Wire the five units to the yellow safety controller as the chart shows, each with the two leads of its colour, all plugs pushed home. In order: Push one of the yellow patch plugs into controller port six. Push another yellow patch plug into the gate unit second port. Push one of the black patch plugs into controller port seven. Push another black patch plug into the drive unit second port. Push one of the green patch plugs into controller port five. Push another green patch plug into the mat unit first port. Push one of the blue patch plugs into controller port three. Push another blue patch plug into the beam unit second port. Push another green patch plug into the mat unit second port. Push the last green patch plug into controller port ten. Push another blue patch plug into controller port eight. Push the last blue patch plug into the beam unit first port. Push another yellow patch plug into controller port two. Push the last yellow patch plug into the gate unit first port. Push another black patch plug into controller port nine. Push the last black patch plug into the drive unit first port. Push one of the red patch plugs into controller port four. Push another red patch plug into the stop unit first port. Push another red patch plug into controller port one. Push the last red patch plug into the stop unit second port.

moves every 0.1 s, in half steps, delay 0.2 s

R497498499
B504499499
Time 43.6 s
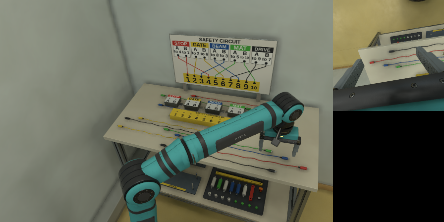C541 R581715422500600500406500533110

B515495496
R498498501 B530489493
B543484490
B552480488
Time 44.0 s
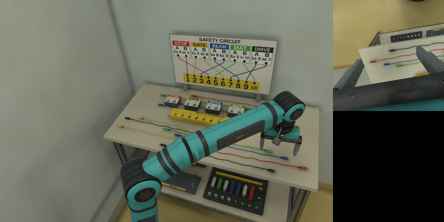C541 R583715424500600500406500534110

B557479486
B558479486
B553481488
B543484490
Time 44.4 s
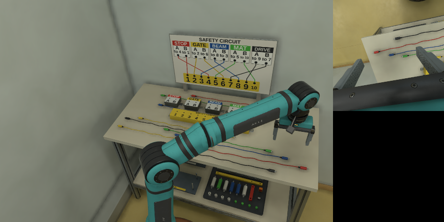C541 R600716437500600500407500537110

B530489493
B515495496
hold
hold
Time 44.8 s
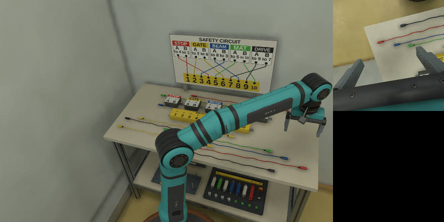C541 R612715445500600500408500539110

hold
hold
hold
hold
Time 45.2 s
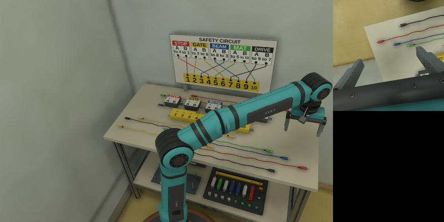C541 R613715445500600500408500539110

R496496500500500500460
R490492502500500500460
R478484505500500500460
R463476509502502499460
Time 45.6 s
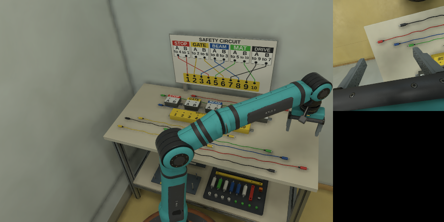C541 R613715445500600500408500539087

R445464515502502499460
R432454518502504499473
R423448523502504499500
R416444523502504499500
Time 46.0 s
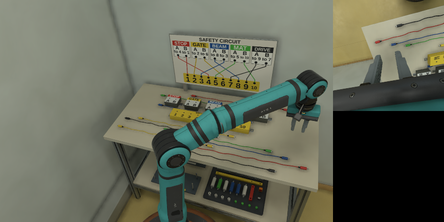C541 R608712447500600500408500540020

R417444524502504499500
R417444524504504498500
R426452520
R438458518
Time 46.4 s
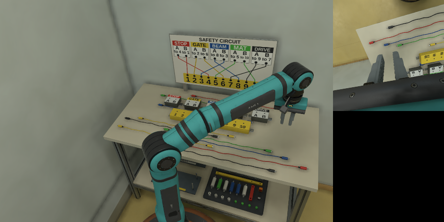C541 R595704451501600501409500542020

R457472511502502499500
R472480506
hold
R491494500
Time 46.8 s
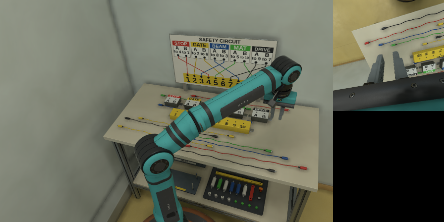C541 R587698453501600502410500543020

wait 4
R495496498
hold
hold
E497508
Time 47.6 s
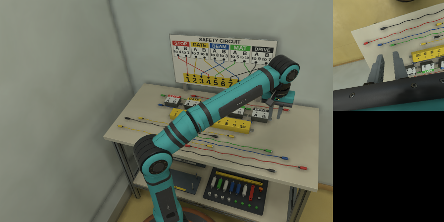C541 R585697454501600503410500543020

R497496499 E488531
E475564
E462599
E453625
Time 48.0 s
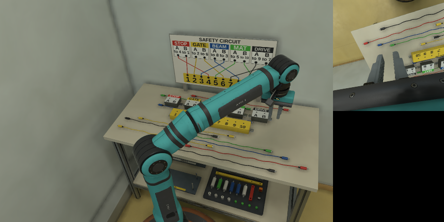C541 R585697454501600503410500543020

E449635
E451629
E459606
E473570
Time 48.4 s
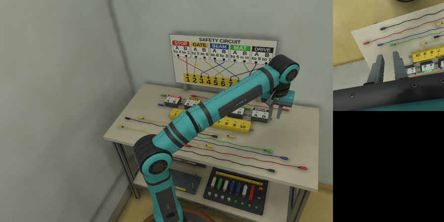C541 R585697454501600503410500543020

hold
hold
hold
hold
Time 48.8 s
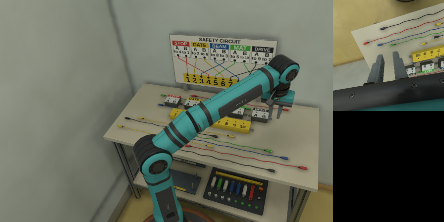C541 R585697454501600503410500543020

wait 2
R493498503500504500500
R486498513500510500500
R468498540500524500500
R451500567500540500500
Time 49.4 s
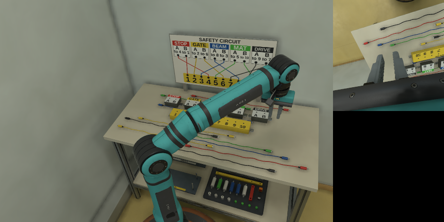C541 R585697454501600503410500544020

R428510602500560500500
R412526624500574500500
R400556642500584500500
R395586647500588500500
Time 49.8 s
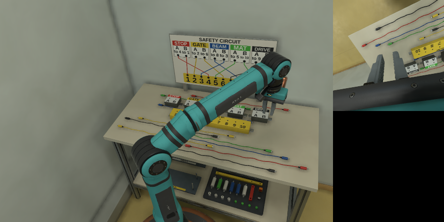C541 R581697460501600502417500555020

R394614652501590499500
R393630652503592500500
R395640650503592499500
R398642643504592495500
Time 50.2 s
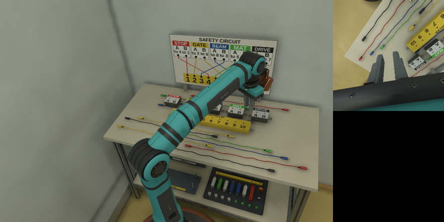C541 R567706481502600500448501585020

R411644624502590482500
R427644600500584466500
R450646566492572444500
R470644538486556427500
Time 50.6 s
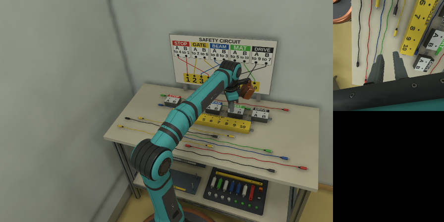C541 R550730507506600499500501600020

R485644518478536417500
R494638506476518415500
R496626501476506428500
R498606501482500445500
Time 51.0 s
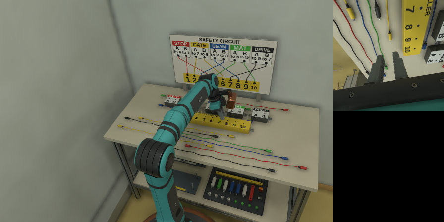C541 R544753515536592485534502594020

R497574499488500466500
R499548498
hold
R499510498499500498500
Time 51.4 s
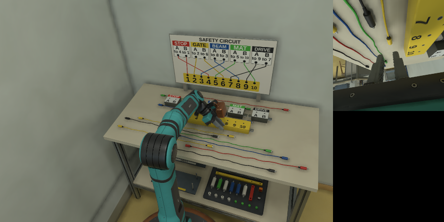C541 R543771515563573474537500593020

hold
hold
hold
hold
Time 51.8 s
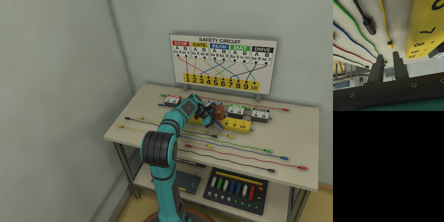C541 R543774515566571473538500593020

hold
hold
R502498499
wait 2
R504498498
R507502497
R518512497500502500500
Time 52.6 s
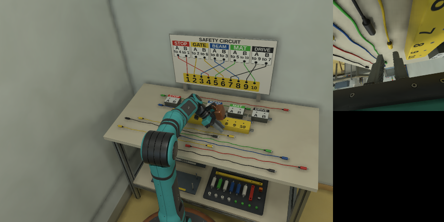C541 R544774516565571473538500593020

R528524495500504500500
R541536490
R548544485499504498500
R547546482
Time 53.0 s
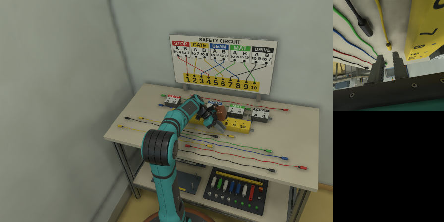C541 R546776515565571473539500592020

R542544482
R530532485
R519518489
hold
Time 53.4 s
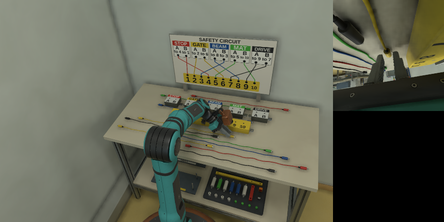C541 R554784513565570471540501592020

R503502497
hold
hold
hold
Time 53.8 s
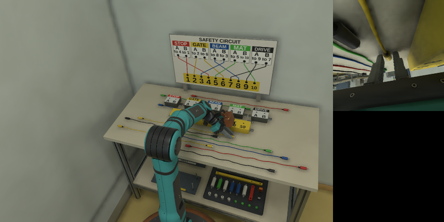C541 R555785512565570471540500592020

R499498498500500500480
hold
hold
hold
hold
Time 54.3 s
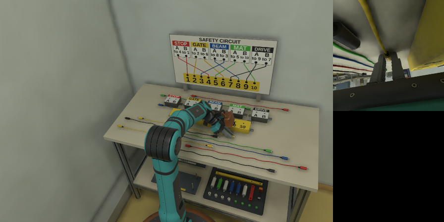C541 R555785512565570471540500592013

R496494502
R491490504
R479478507
R468464512
R459448516
R455436517
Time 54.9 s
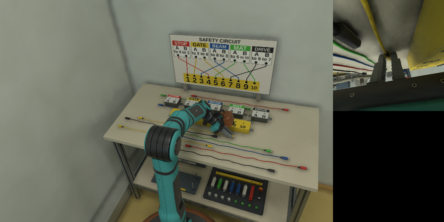C541 R554785513565570471540500592013

R461426515
R472418510501500502500
R483408505
R491400504
